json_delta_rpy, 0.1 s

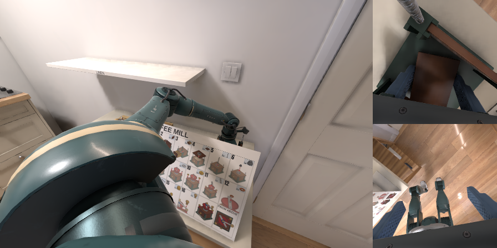R 391 -143 418, 0 0 -100, 0 -100 0, 110. L 524 374 28, 10 -6 -99, -55 -84 0, 68. Base. Head 57 34. Camera 77 74 557, 45 69 -56, 84 -54 0

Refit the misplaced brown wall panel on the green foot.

{"left": {"position": {"x": 0.4, "y": -0.1, "z": 0.0}, "rotation": {"roll": 0.0, "pitch": 0.0, "yaw": -0.6}, "grip": 0.53}}
